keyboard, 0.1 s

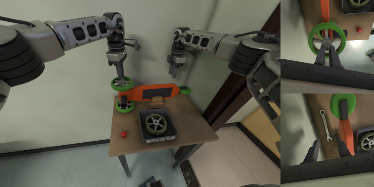R 197 283 520, 0 100 0, 13 0 -99, 44. L -96 233 415, 0 100 0, -16 0 -99, 12. Base. Head -11 40. Camera 469, 0 64 76, 100 0 0

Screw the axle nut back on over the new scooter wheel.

L> f2 x12
